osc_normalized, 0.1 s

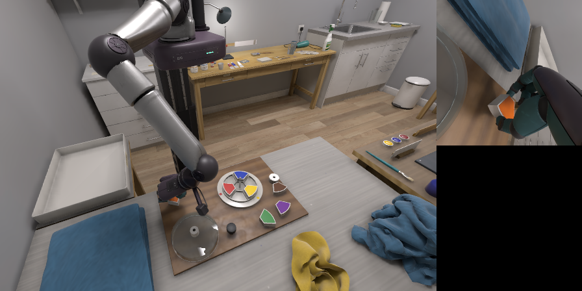R 404 -218 56, -41 10 -91, -25 -97 0, 22, tips 15 21 124, 15 72 125, 6 44 70, -10 40 62, -21 40 56. Base. Camera 849 -266 638, -68 36 -64, 50 87 -3

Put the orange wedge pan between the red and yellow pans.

[0.008, 0.014, 0.055, -0.021, -0.010, 0.171, 0.86, 0.000, 0.000, 0.000, 0.000, 0.000, 0.000, 0.000, 0.000, -0.010, 0.001, 0.000, -0.010, -0.003, -0.002, -0.010, 0.000, 0.000, 0.000]
